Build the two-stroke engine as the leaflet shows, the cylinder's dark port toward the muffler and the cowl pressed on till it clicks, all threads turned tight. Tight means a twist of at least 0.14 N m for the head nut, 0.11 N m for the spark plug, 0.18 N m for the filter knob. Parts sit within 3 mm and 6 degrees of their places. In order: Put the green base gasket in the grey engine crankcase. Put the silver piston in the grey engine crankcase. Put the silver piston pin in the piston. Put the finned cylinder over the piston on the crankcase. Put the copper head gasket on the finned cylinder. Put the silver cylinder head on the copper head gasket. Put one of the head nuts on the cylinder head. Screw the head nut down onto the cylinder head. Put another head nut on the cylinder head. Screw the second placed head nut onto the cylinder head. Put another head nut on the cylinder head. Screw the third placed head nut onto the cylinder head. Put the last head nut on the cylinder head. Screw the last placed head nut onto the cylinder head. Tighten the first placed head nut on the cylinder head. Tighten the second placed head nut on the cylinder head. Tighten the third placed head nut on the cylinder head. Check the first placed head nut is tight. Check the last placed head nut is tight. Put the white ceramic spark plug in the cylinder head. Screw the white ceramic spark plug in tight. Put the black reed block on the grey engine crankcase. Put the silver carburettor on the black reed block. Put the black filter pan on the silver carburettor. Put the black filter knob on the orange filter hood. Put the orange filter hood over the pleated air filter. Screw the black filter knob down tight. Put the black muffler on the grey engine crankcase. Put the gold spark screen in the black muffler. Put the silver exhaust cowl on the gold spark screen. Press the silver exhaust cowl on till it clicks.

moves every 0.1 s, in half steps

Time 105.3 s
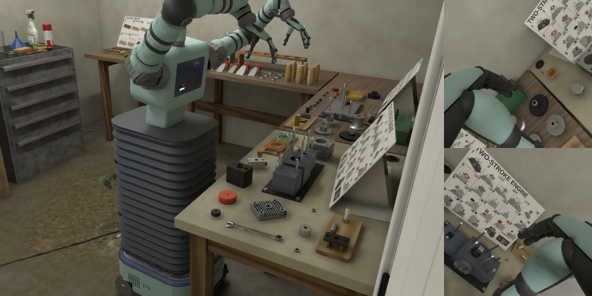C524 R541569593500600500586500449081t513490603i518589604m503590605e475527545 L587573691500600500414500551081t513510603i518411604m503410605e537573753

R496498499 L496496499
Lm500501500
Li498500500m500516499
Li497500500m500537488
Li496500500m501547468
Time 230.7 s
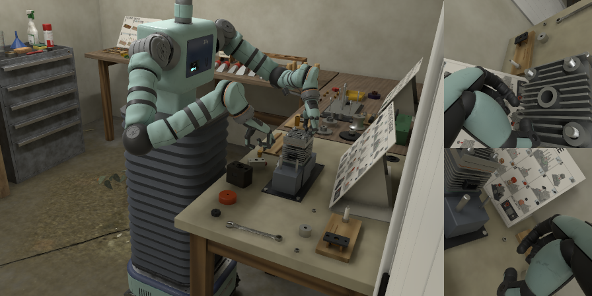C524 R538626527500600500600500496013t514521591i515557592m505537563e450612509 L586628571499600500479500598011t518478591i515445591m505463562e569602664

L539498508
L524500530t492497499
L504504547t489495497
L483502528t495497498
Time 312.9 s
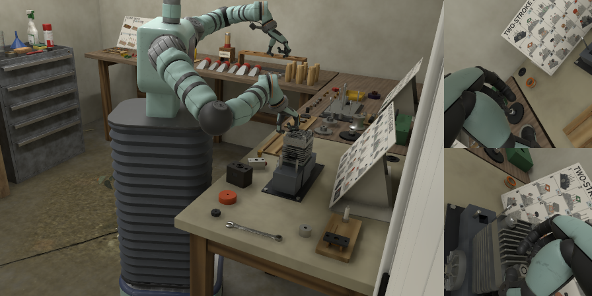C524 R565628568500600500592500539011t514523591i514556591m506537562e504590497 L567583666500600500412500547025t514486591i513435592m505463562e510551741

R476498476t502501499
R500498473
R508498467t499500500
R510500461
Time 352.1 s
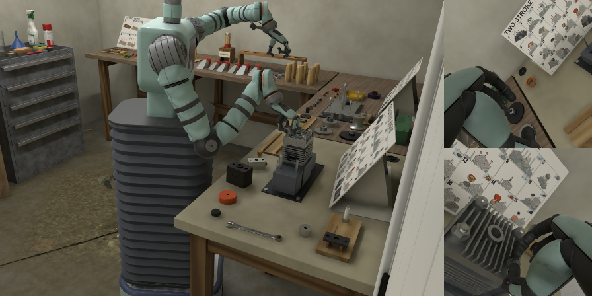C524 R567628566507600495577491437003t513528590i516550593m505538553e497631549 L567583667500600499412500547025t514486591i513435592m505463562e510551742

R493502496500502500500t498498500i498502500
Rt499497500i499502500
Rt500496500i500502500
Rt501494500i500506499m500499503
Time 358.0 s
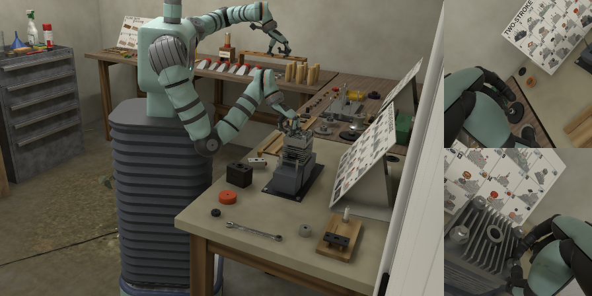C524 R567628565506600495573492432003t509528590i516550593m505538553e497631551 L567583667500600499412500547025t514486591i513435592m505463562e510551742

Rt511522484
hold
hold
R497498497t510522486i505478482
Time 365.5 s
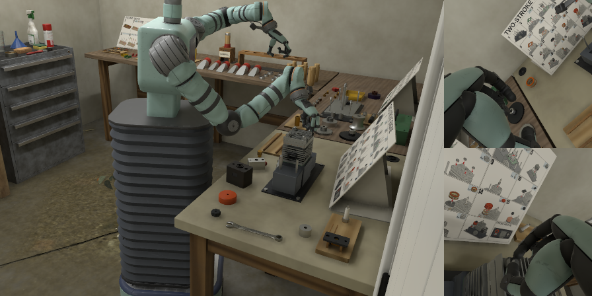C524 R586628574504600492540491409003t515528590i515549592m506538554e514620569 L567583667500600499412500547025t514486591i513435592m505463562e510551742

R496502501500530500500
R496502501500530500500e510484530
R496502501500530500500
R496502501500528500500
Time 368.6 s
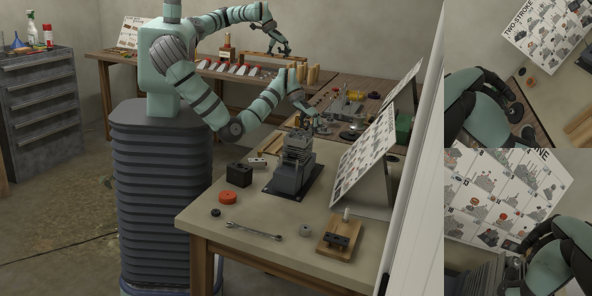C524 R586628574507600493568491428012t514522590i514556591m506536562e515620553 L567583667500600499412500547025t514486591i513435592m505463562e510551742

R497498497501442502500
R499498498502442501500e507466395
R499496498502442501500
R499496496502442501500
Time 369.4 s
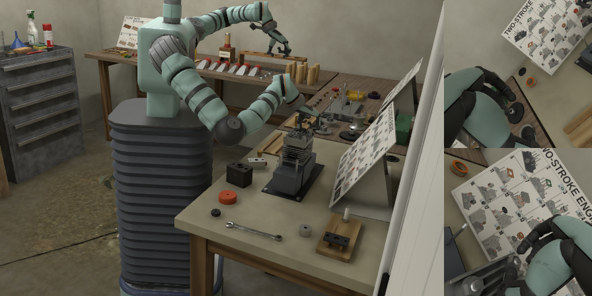C524 R586629574509600500599491507012t514522590i514556591m506536562e513607518 L567583667500600499412500547025t514486591i513435592m505463562e510551742

R501496498502442501500
R501494498502446499500
R501494498502452499500
R500496500502460501500
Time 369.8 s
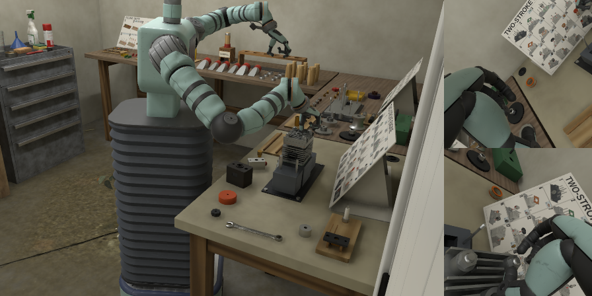C524 R587628574508600504589491544012t514522590i514556591m506536562e511602511 L567583667500600499412500547025t514486591i513435592m505463562e510551742

R500496500502470501500
R499496498501482498500
hold
R498496499500498500500
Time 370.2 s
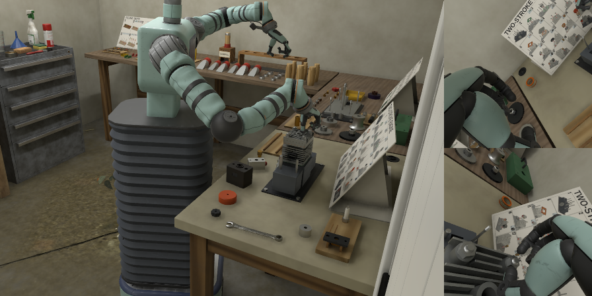C524 R587628574508600505584491554012t514522590i514556591m506536562e511600509 L567583667500600500412500547025t514486591i513435592m505463562e510551742

hold
hold
Rt500505500i500495500
R496498501502498501500
hold
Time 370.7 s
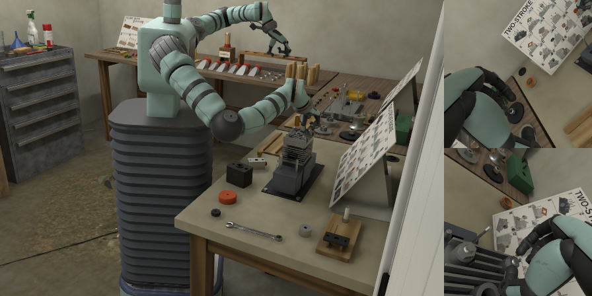C524 R587628574508600505583491555007t514525591i515553591m506536562e511600509 L567583667500600500412500547025t514486591i513435592m505463562e510551742

R498498499500502500500i500495500
hold
R498496499500498500500t500497500i501495500
R498496499500498500500t500498500i500499500
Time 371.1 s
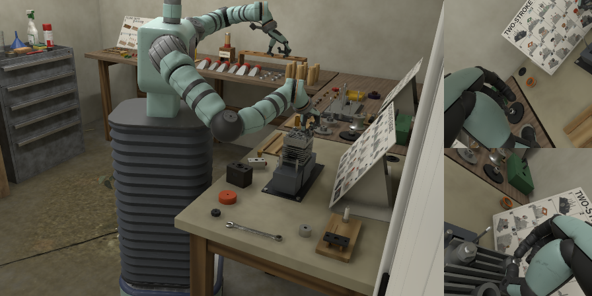C524 R587628574507600505583491555004t514526591i515549592m506536562e511600509 L567583667500600500412500547025t514486591i513435592m505463562e510551742

R498498499500502500500t501502498i501497498m500500499
R496498499500510500500t501504499i501496498
R496498499500520500500m500500498
R496498499500526500500t500504499i500495498
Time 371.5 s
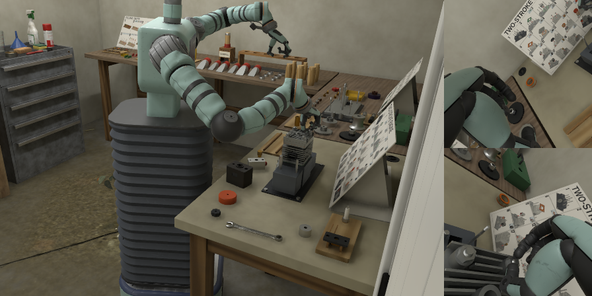C524 R587628574508600505587491548003t515527590i516549592m506536561e511600510 L567583667500600500412500547025t514486591i513435592m505463562e510551742

R496498499500528500500t501505498i501494497
R496498499500522500500i501493496m500500499
R499498498t502506498i502492496
Rm500500499
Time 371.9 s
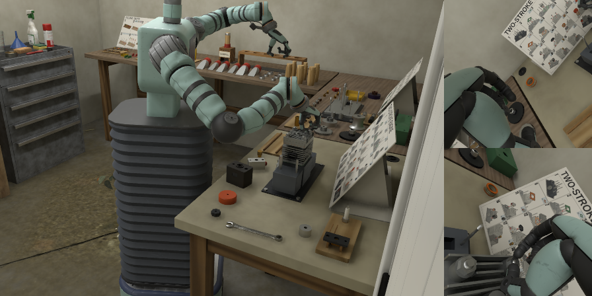C524 R587628574508600504593491535003t514527590i516549592m506536560e512602511 L567583667500600499412500547025t514486591i513435592m505463562e510551742

Rt501507497i501491495m500500499
hold
Rt501508497i501490494m500501499
R497498497500502500500t502509497
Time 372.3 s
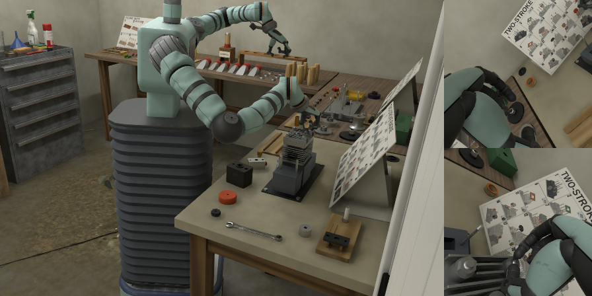C524 R587628574508600504593491535004t513527590i515549592m506536559e512602511 L567583667500600499412500547025t514486591i513435592m505463562e510551742

R497498497500504500500t502510496i502489493m500500499
hold
Rt503511495i503488492m500500499
hold
Rt503512494i503487491
hold
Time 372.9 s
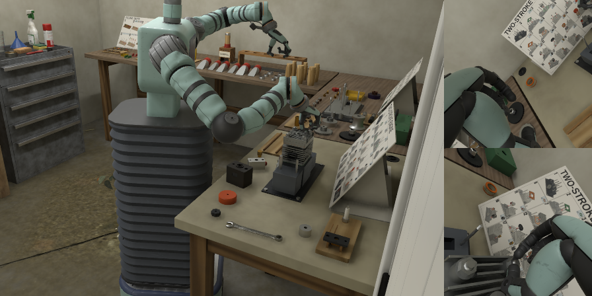C524 R587628574508600503594492533004t513527590i515549592m506537557e512602511 L567583667500600499412500547025t514486591i513435592m505463562e510551742

R497498497500498500500t503513494i503485491m500500499
hold
Rt503514493i503484489
hold
Rt503515492m500500499
Rt503516492i503483488
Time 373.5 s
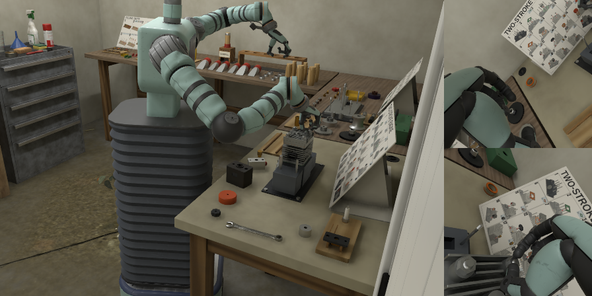C524 R587628574508600503594492534003t514527590i516549592m506537556e512602511 L567583667500600499412500547025t514486591i513435592m505463562e510551742

R497500497501508498500
R497500497501520498500t503517491i503482487
R497500497500526500500
R497500497500530500500t504518490i504481485m500500499
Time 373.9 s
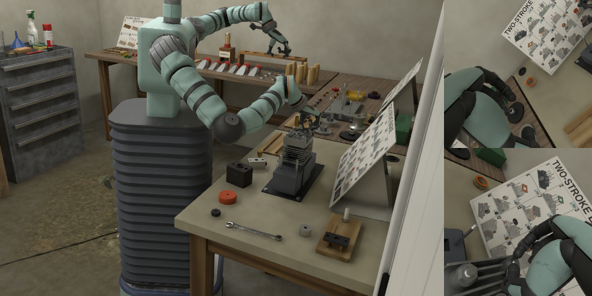C524 R586628574509600502598491520003t513527590i516549593m506537555e512603513 L567583667500600499412500547025t514486591i513435592m505463562e510551742

R497500497500530500500
R497500497500530500500t505519489i504480484
R497500497500530500500
R497500497500530500500
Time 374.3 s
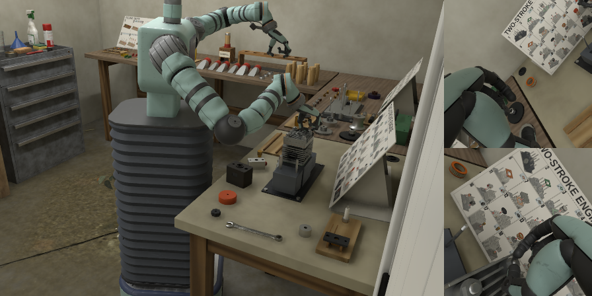C524 R586628574509600500600491498003t513527590i516549593m506537555e514606517 L567583667500600499412500547025t514486591i513435592m505463562e510551742

R497500497500530500500t506521488i505479483m500501499
R497500497500530500500
R497500497500530500500t507522487i505478482
R495500496500530500500
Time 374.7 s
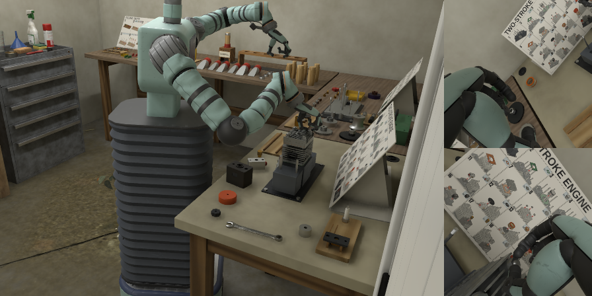C524 R587628574508600498597492476004t511527590i516549593m506538554e515609523 L567583667500600499412500547025t514486591i513435592m505463562e510551742

R495500496500530500500
R495500496500530500500
R495500496500524500500t508522486i505478481m500500499
Re503502509
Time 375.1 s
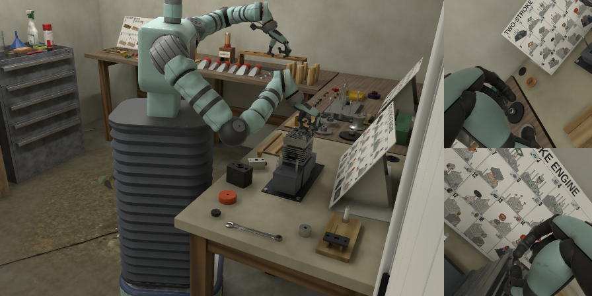C524 R587628574508600497591492459004t510528590i516549593m506538553e517612530 L567583667500600499412500547025t514486591i513435592m505463562e510551742

hold
hold
R497496497500500500500
Rt509522486
hold
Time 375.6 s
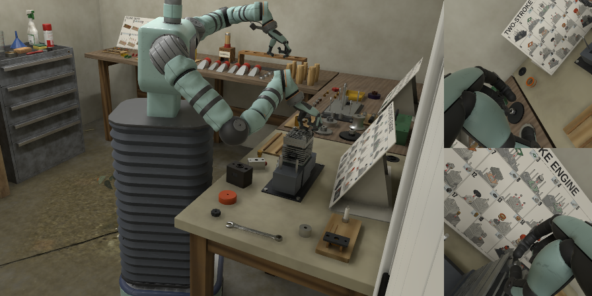C524 R587628574507600497591492459004t510528590i516549593m506538553e517612530 L567583667500600499412500547025t514486591i513435592m505463562e510551742

hold
hold
Rt510523485
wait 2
R495498496500494500500t509521487i504479483
R494500494501490498500t504510495i501489493
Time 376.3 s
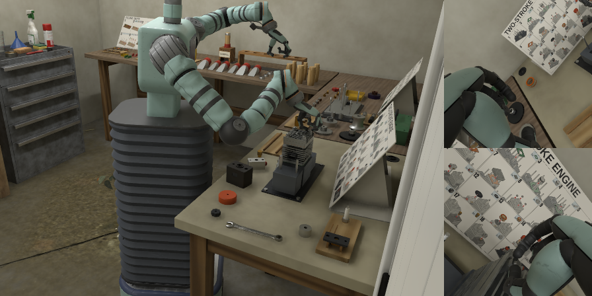C524 R587628574508600497592492462004t512527591i516549593m506538553e517611530 L567583667500600499412500547025t514486591i513435592m505463562e510551742

Rt499500500i500499500
R494500494498502499500t499499500i500501500
Rt499498500i500502500
Rt500497500i501503500
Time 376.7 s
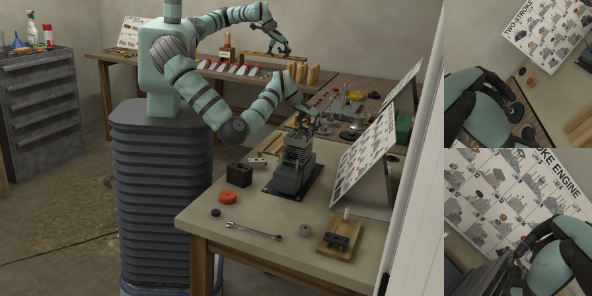C524 R586628574508600497592491462006t511526590i515551593m506538553e516611529 L567583667500600499412500547025t514486591i513435592m505463562e510551742

Rt500495500i501504500
Rt502496500i500507499m500499504
Ri499505499m500500505
Rt503499500i499502499m500500505
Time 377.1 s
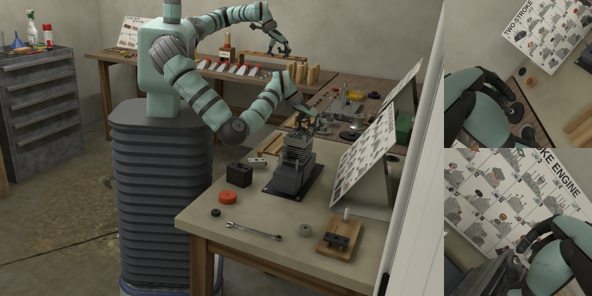C524 R586628574508600497592491462013t512522590i515558592m506537557e516611529 L567583667500600499412500547025t514486591i513435592m505463562e510551741

R500496500t502500500m499500505
R498496499i499499500m499499504
Rm500499504
hold
hold
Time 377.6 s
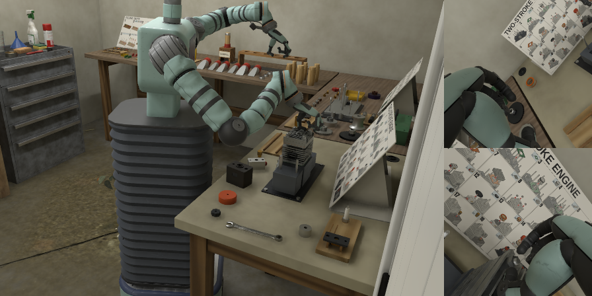C524 R586628574508600497592491462012t514522590i514557592m505536562e517611529 L567583667500600499412500547025t514486591i513435592m505463562e510551742

R498498499500482500500
R498498499500466500500
R499496498502456501500
R499496498502450501500
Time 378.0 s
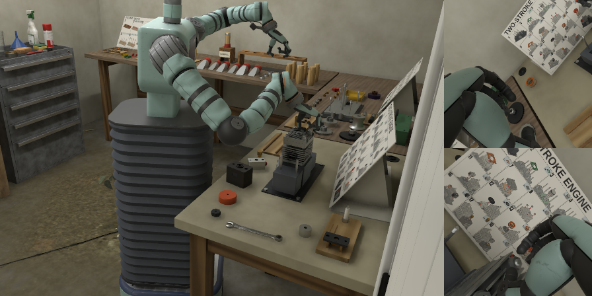C524 R586628574508600498598492483012t514522590i514557592m506536562e515608522 L567583667500600499412500547025t514486591i513435592m505463562e510551742

R497496497502452499500
R497496497501460498500
R498498499500468500500
R498498499502476501500
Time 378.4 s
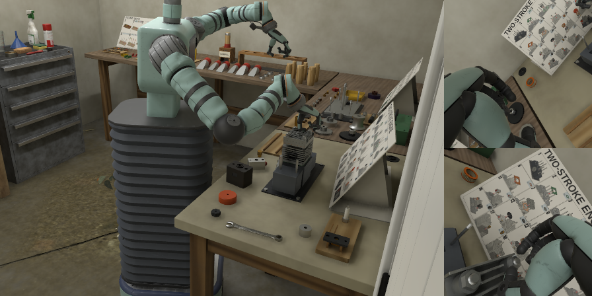C524 R586628574509600501599491514012t514522590i514557592m506536562e513604514 L567583667500600500412500547025t514486591i513435592m505463562e510551742

hold
hold
hold
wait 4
R496498499500498500500t501505500i501495500
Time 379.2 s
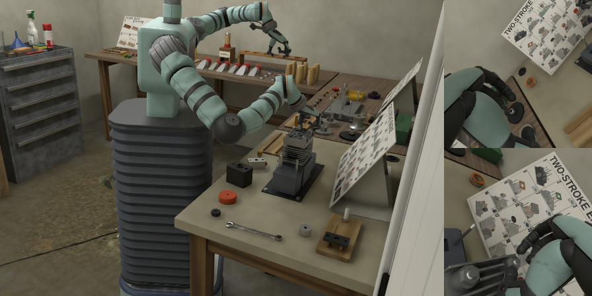C524 R586628574509600502598491519012t514522590i514557592m506536562e512603513 L567583667500600500412500547025t514486591i513435592m505463562e510551742

hold
R498496499i501495500
Rt500502500i500495500
Ri500495500
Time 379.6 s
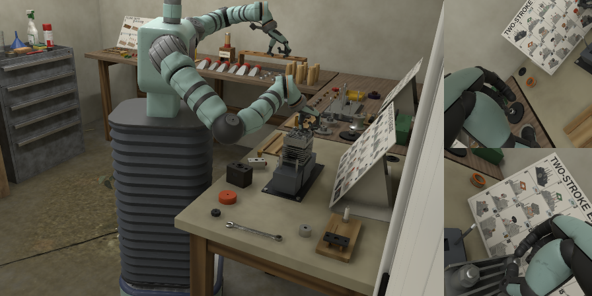C524 R586628574509600502598491520004t515527591i515550592m506536562e512603513 L567583667500600500412500547025t514486591i513435592m505463562e510551742

Rt500501500i500499500
Rt500502500i500500499
Rt500503500
Rt500503498i501494497
Rt500502498i501494498m500500499
Rm500500498
Rt500503498i501494497
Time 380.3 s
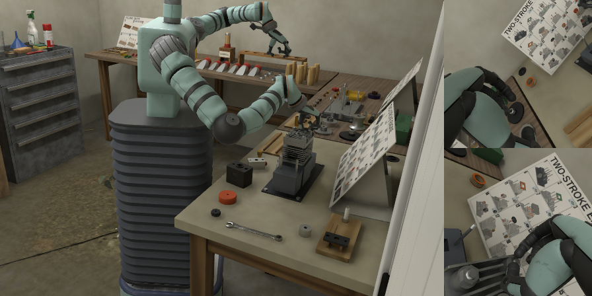C524 R586628574508600502598491520003t515528590i515549592m506536561e512603513 L567583667500600499412500547025t514486591i513435592m505463562e510551742

Ri501494497m500500498
Rt500505498i501493497m500500498
Rt501505498
Rt501506497i502492496
Rt501507497i502491496m500500499
Ri502491495
R496498499t501508497i501490495
Rt501508496i501490494m500500499
Rt501509496i502489494
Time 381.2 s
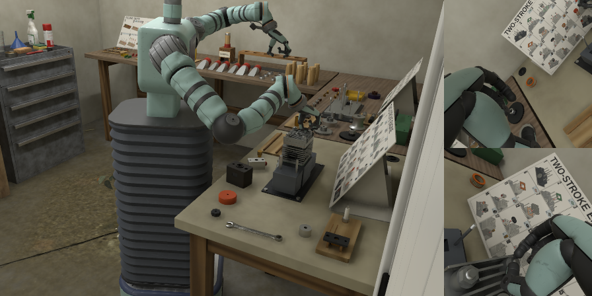C524 R586628574508600502598491520002t514528590i515549592m506536558e512603513 L567583667500600499412500547025t514486591i513435592m505463562e510551742

R497498497500502500500
R496498499t501510495i502488493
R496498501500502500500
Rt502511494i499487492m500500499
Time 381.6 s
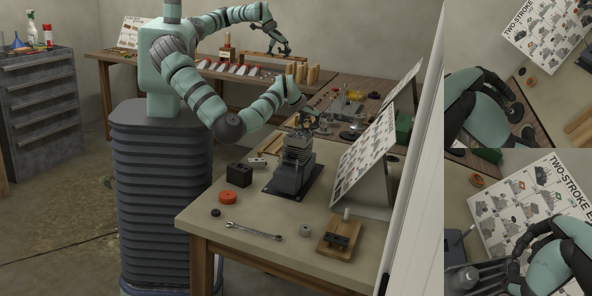C524 R586628574508600502598491518002t514528590i517549592m506536558e513603513 L567583667500600499412500547025t514486591i513435592m505463562e510551742

hold
R497500495t504513493
hold
Rt504514492i503485490m500501499
